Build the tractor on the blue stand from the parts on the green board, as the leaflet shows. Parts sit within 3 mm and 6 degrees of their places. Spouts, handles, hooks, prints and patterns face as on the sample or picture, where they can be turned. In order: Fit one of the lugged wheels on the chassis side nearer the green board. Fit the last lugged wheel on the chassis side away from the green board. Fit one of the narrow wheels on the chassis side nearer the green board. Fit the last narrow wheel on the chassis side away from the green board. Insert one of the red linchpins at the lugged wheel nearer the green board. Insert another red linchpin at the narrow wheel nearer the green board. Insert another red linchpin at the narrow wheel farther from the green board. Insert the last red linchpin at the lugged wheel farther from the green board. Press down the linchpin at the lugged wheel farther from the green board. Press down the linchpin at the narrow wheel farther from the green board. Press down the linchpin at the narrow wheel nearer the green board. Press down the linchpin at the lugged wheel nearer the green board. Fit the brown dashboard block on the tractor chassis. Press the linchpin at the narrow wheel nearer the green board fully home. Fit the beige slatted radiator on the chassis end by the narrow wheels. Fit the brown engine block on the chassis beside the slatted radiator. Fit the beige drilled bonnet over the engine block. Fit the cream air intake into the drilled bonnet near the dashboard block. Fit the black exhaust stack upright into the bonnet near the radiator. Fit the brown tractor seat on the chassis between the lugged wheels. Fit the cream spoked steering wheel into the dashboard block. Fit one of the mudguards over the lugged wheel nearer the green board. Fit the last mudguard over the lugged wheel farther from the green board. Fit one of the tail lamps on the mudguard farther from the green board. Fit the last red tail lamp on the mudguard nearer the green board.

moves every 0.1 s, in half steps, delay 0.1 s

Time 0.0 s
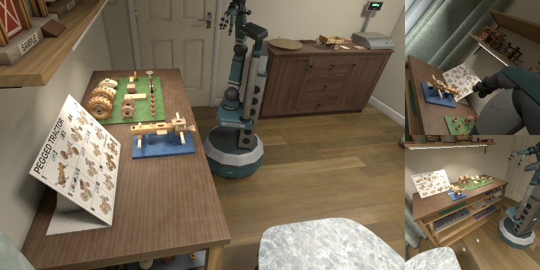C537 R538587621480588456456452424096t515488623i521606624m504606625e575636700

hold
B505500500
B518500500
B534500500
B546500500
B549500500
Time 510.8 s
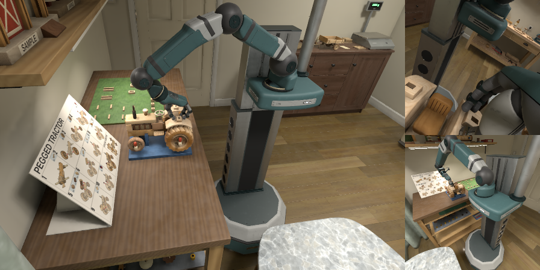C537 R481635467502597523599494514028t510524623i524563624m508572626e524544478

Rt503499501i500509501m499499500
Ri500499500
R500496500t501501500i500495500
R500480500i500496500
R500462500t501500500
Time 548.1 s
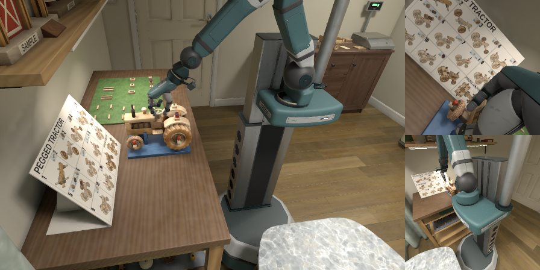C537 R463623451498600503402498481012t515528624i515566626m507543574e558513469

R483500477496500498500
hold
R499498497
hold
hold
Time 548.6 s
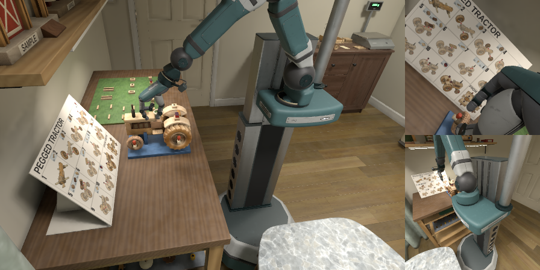C537 R458623445500600500402500481012t515528624i515566626m507543574e554516467

B497500500
B491500500
B485500500
B478500500
B472500500
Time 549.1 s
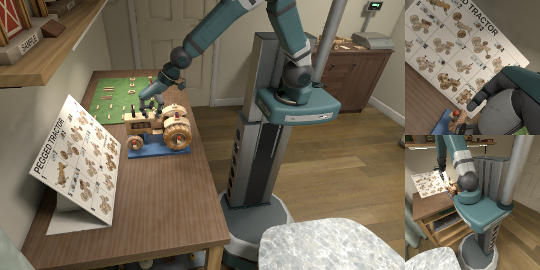C537 R458623449500600500402500481012t515528624i515566626m507543574e553516470

B466500500
B461500500
B455500500
B450500500
B445500500
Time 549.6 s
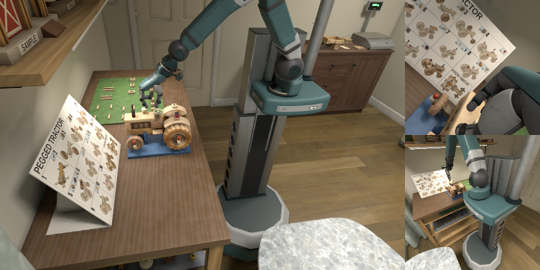C537 R454623469500600500402500481012t515528624i515566626m507543574e550516488

B441500500
B437500500
B434500500
B430500500
B428500500
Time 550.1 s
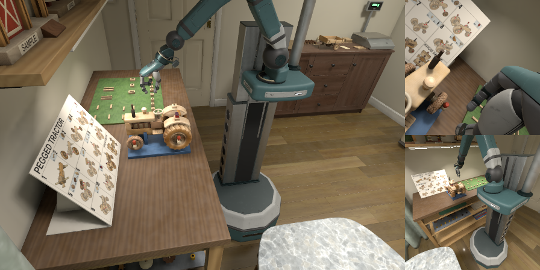C537 R448623501500600500402500481012t515528624i515566626m507543574e544516519

B426500500
B425500500
B425500500
B425500500
B424500500
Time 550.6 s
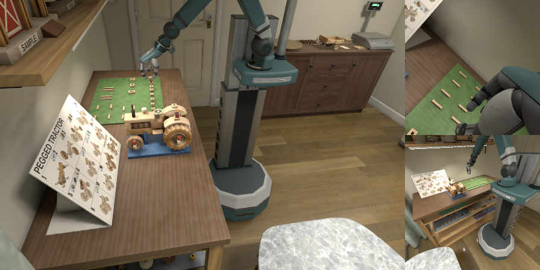C537 R441623539500600500402500481012t515528624i515566626m507543574e537516557

B425500500
B426500500
B428500500
B431500500
B434500500
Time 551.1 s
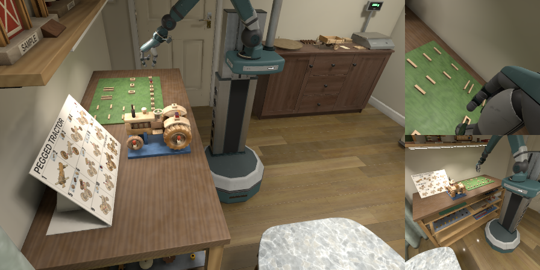C537 R433623577500600500402500481012t515528624i515566626m507543574e530516596

B438500500
B441500500
B446500500
B451500500
B456500500
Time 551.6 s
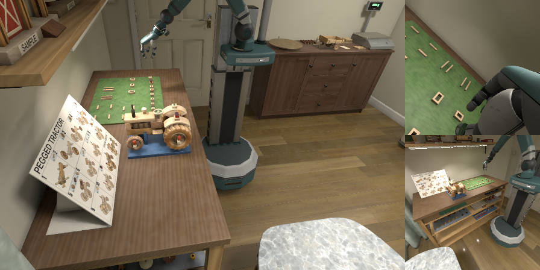C537 R428623608500600500402500481012t515528624i515566626m507543574e524516628

B461500500
B467500500
B473500500
B479500500
B486500500
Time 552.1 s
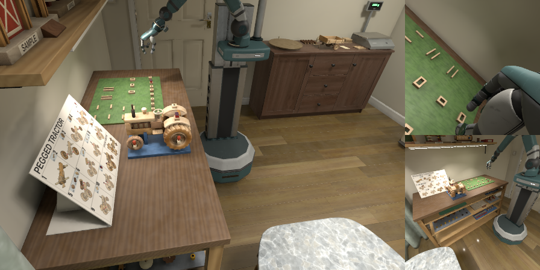C537 R424623626500600500402500481012t515528624i515566626m507543574e520516647

B493500499
hold
hold
hold
hold
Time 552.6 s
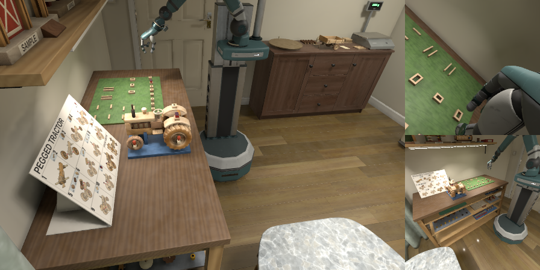C537 R424623628500600500402500481012t515528624i515566626m507543574e519516650

R500522500t500498501i500502500
R500546500
R500564500
R500570500t501499500
R500572500
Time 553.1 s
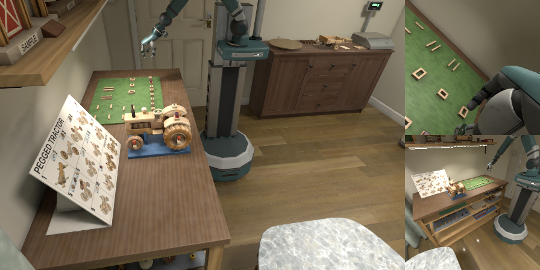C537 R424633629500600500402500481015t515526625i515568626m507543574e515519650

R500572500
R500572500
R501572503
R499572502
R500568500
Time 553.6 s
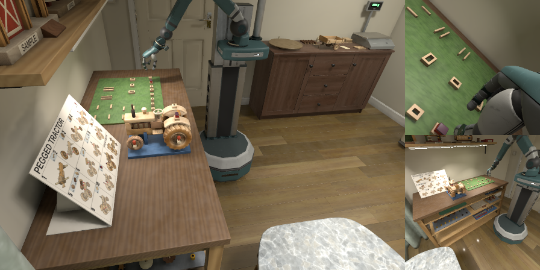C537 R424652629500600500402500481016t515525625i515568626m507543574e504528648

R500556500
R500540500
R502522501
hold
hold
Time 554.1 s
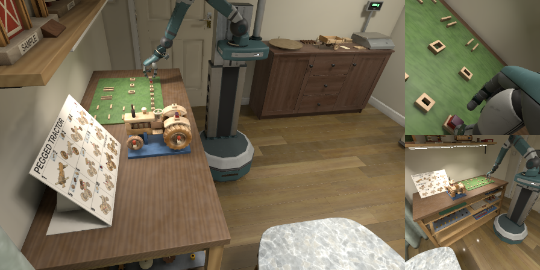C537 R424663629500600500402500481016t515525625i515568626m507543574e497535646

hold
hold
R500516500
R500532500
R500536500
R500528500
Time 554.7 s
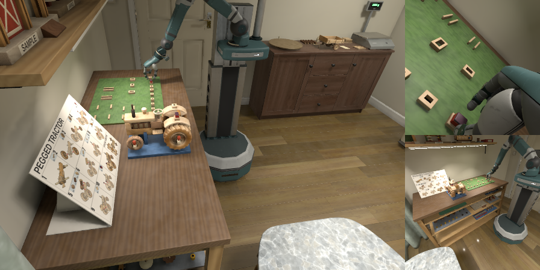C537 R424666629500600500402500481016t515525625i515568626m507543574e495538646

R500514500
hold
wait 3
R501500503
hold
hold
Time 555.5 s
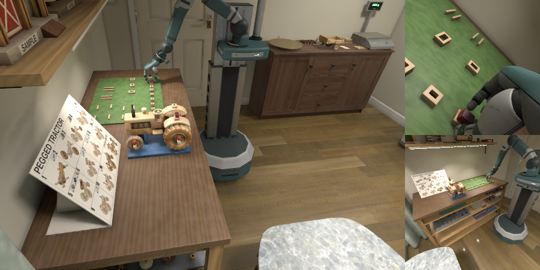C537 R424670629500600500402500481016t515525625i515568626m507543574e493540646

R500498500
hold
hold
Rt500506500i500494500
hold
Rt499506500i500494500
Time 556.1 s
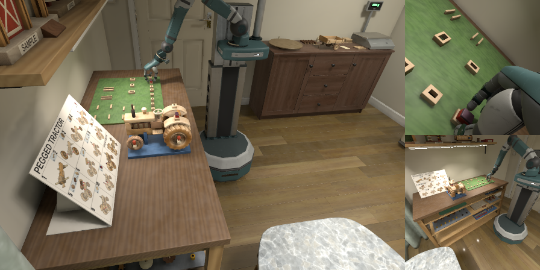C537 R424670629500600500402500481015t515525625i515568626m507543574e493540646

Rt500506500i501494500
Rt500505500i501494500
Rt500505500i501494500
Rt500503499i500496499
Rt501509497i501491497m500500498
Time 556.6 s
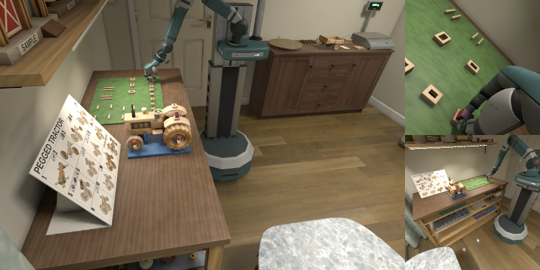C537 R424670629500600500402500481003t515533625i516559626m507543574e493540646

Rt501515494i502486494m500500497
Rt502517494i503485494m500500497
Ri503484494m500500497
Rm500500497
R500492500m500500497
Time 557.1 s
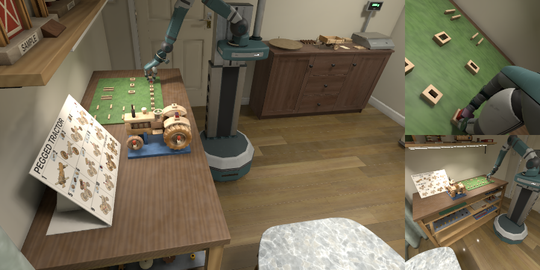C537 R424670629500600500402500481001t515535624i516558626m507544571e493540646

R500476500m500500497
R506456501
R513438500m500500497
R530422500
R546412499m500500497
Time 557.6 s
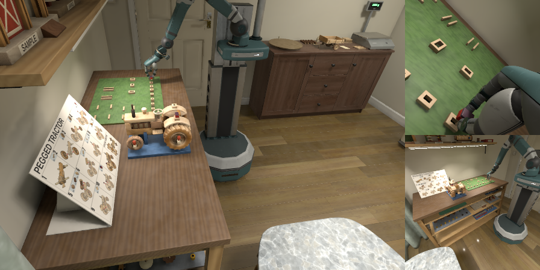C537 R425662629500600500402500481001t515535624i516558626m507544566e498534647

R557408498498500499500
R563406497498500499500
R564410498498500499500m500501499
R563412497498500499500
R556424498
